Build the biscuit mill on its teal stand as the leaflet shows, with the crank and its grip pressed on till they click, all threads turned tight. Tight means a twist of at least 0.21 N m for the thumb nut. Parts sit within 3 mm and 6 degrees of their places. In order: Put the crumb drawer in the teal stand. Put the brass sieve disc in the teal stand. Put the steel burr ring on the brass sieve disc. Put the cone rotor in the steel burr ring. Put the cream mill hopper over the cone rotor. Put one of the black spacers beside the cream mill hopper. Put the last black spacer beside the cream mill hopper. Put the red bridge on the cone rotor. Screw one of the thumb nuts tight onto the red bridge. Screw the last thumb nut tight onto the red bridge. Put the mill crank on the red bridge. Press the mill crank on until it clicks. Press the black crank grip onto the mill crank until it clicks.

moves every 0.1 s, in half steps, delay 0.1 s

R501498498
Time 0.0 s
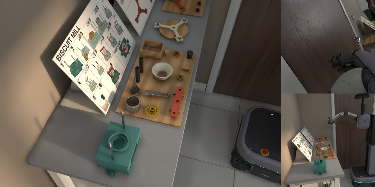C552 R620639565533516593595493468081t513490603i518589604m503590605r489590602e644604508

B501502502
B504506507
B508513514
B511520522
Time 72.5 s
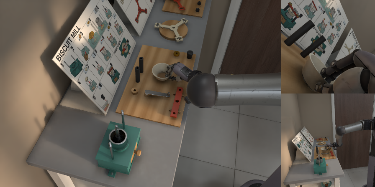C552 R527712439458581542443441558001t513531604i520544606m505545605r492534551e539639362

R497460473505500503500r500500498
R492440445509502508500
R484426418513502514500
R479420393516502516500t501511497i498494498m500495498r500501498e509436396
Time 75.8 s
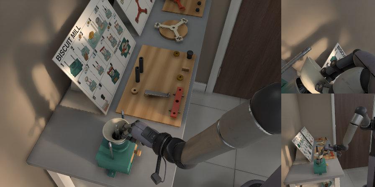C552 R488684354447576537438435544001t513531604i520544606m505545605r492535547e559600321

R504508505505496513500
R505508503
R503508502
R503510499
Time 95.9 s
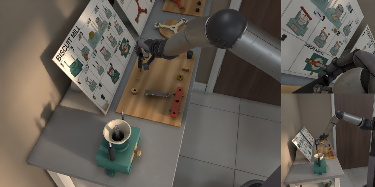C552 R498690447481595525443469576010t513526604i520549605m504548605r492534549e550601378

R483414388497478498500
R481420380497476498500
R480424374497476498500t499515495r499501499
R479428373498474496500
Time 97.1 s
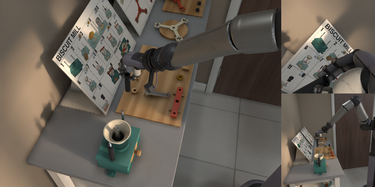C552 R487659389478597513417475550010t512526604i520549605m504548605r491536547e568577345

R483486395499482497500
R487500420499486497500
R493506451498490499500
hold
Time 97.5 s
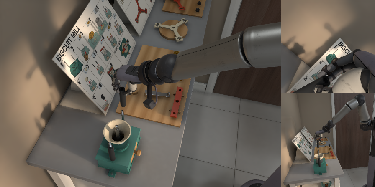C552 R484658375479597511413476543010t512526604i520549605m504548605r491536547e570577339

hold
hold
hold
R502500497
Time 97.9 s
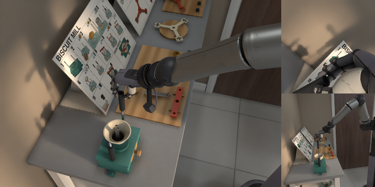C552 R484658374479597510412477542010t512526604i520549605m504548605r491536547e570577339

R499502497498500499500
R499508497497500498500
R500510500
R501512498
R503512499
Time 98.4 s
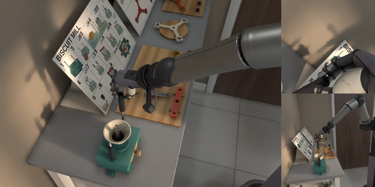C552 R484660374480598509412478542010t512526604i520549605m504548605r491536547e569577340

R503514499
R503514499t499515495r500501500
R503512499
hold
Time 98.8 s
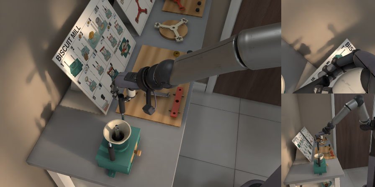C552 R484662374480598508412478542010t512526604i520549605m504548605r491536547e568578340

hold
hold
hold
R501518498
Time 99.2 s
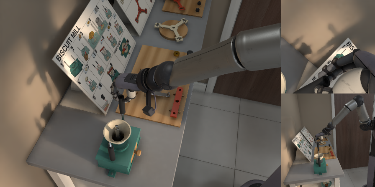C552 R484663374480598508412478542010t511526604i520548605m504549605r491536547e568578340

R501540498
R501562498
R501574498
R501582498
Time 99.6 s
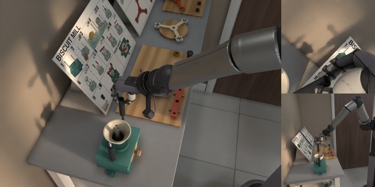C552 R484669374480598508412478542010t511526604i520548605m504549605r491536547e564582340

R503580499
R503574499
R503562499
R503550499
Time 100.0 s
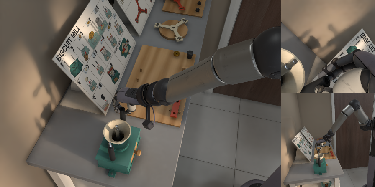C552 R484681374480598509412478542010t511526604i520548605m504549605r491536547e557588341

R503536499
R503520499
R503510499
hold
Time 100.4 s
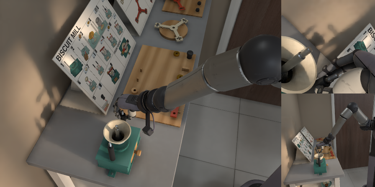C552 R484687374480598508412478542010t511526604i520548605m504549605r491536547e555591341

Rt502515496
hold
hold
Rt501507498i499496499m500496499
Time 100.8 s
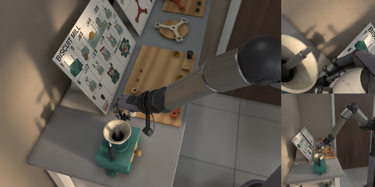C552 R484687374480598508412478542010t511526604i520548605m504549605r491536547e555591341

Rt500500499i500499500m500499500
Rt500498500i500501500m500501500
Rt499497500i500503500m500503500
Rt500497500i500504500m500504500
Rt500492500i500511500m500510500r500499502
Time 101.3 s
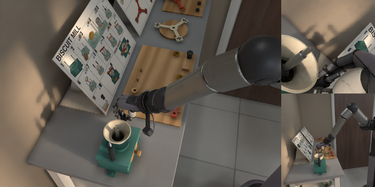C552 R484687374480598508412478542016t511523604i520551605m504552605r491536547e555591341

Rt501485500i500518500m500517500r500498505
Rt501489500i500515500r501498506
Rm501509500r501499505
Rt501498500r500499504
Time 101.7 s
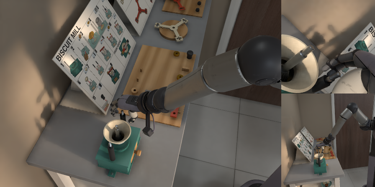C552 R484687374480598508412478542044t512511604i520568606m505568605r492534553e555591341

Rm501501500
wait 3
R501484498
R501464498
R511442505502498501500
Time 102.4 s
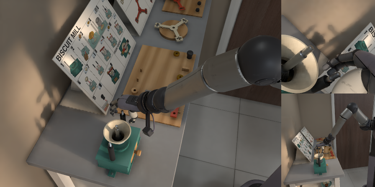C552 R484686374480598508412478542046t513510604i520568606m506568605r491534555e556590341

R529430518501496503500
R556446539502494504500
R583484560503492507500
R601524575504492505500
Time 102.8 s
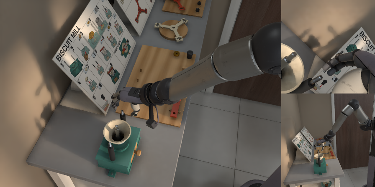C552 R488677377478597509412476540046t513510604i520568606m506568605r491534555e562582347

R609552578502490501500
R613568576499490497500
R614574574497488493500
R613578572495488487500
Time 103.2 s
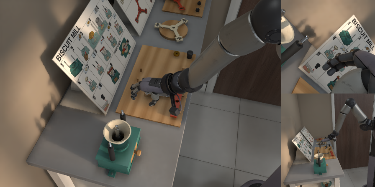C552 R504685390477597509410475536046t513510604i520568606m506568605r491534555e562581365

R612580573494488481500
R608580573493488475500e499538599
R601578572491490472500e495542581
R588568563492490473500
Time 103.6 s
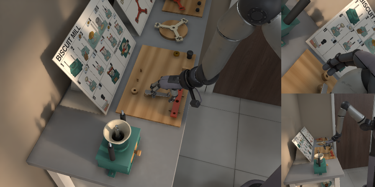C552 R521697401486599504406485530046t513510604i520568606m506568605r491534555e561587381

R571554552493492475500
R553538537495494482500e494526530
R531520522498498489500e494516513
R516510509
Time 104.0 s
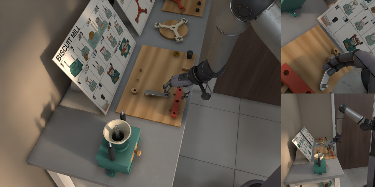C552 R532706409498600500404498527046t513510604i520568606m506568605r491534555e560591387

hold
hold
hold
R500516500t500505500i500496500m500496500
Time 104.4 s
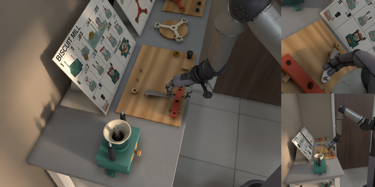C552 R533707410499600500404499527046t513510604i520568606m506568605r491534555e560592387

R499534502t500506500i500495500m500495500
R497548501m500495500
R498550499t500504500i500494500m500495500
R500538500t500504500i500494500m500495500
